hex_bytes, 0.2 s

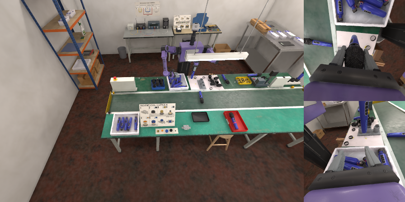R 364 1315 1581, 91 34 22, 23 -1 -97, 62. L 575 1193 1565, -1 100 0, 8 0 100, 51. Base. Camera 1481, -2 77 64, 100 2 0

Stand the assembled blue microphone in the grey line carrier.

65D7A55CA8DA54276B57E67270C7FC8147F643F8C0800800800
